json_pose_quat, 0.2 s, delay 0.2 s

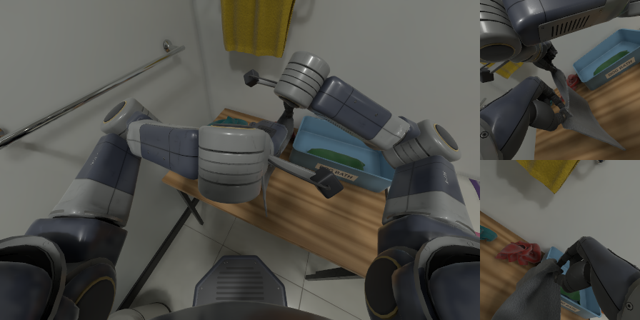R 526 -155 317, 23 -11 -97, 88 -41 26, 0, tips 14 38 122, 16 57 124, 7 45 62, -10 43 56, -22 42 51. L 351 -74 317, 23 -11 -97, -88 41 -26, 0, tips 15 -39 123, 16 -56 125, 7 -45 62, -10 -43 56, -22 -42 51. Base. Head 0 52. Camera 109 0 617, 61 0 -79, 0 -100 0
{"right": {"position": [0.526, -0.155, 0.317], "rotation": [0.109, 0.837, 0.532, 0.069], "gripper": 0.000, "thumb": [0.014, 0.038, 0.122], "index": [0.016, 0.057, 0.124], "middle": [0.007, 0.045, 0.062], "ring": [-0.010, 0.043, 0.056], "little": [-0.022, 0.042, 0.051]}, "left": {"position": [0.351, -0.074, 0.317], "rotation": [0.070, -0.534, 0.835, -0.110], "gripper": 0.000, "thumb": [0.015, -0.039, 0.123], "index": [0.016, -0.056, 0.125], "middle": [0.007, -0.045, 0.062], "ring": [-0.010, -0.043, 0.056], "little": [-0.022, -0.042, 0.051]}, "base": [0.000, 0.000, 0.000], "head": [0.000, 0.908]}

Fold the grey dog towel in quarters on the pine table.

{"right": {"thumb": [0.016, 0.043, 0.121], "index": [0.017, 0.051, 0.122], "middle": [0.006, 0.045, 0.063], "ring": [-0.011, 0.043, 0.056], "little": [-0.022, 0.041, 0.051]}, "left": {"position": [0.350, -0.074, 0.317], "thumb": [0.016, -0.047, 0.120], "index": [0.018, -0.047, 0.121], "middle": [0.007, -0.045, 0.063], "little": [-0.021, -0.041, 0.052]}}
